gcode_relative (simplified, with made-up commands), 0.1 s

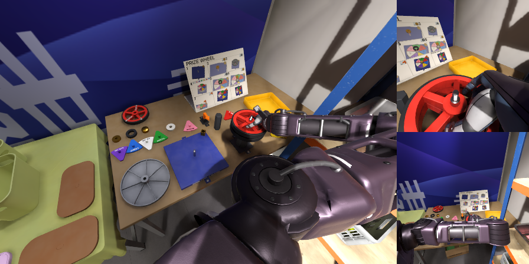R 224 -549 176, 56 1 -83, 1 -100 0, 38, tips 12 5 104, 12 73 106, 6 37 60, -8 33 52, -18 34 47. Base. Head -48 50. Camera 100 -61 638, 43 -48 -77, -74 -67 0

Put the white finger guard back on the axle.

G91 G1 X-0.1 Y-0.5 Z4.6 A0.0 B0.0 C0.0 S38.2
